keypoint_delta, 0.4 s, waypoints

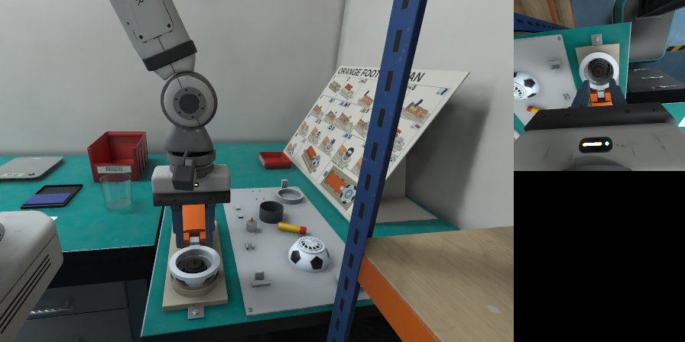R -88 274 396, 0 100 1, -98 0 -20, 35. Base. Camera 359, 2 36 93, 100 -5 0

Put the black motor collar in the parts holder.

R502518489500500497500499498 B500500500
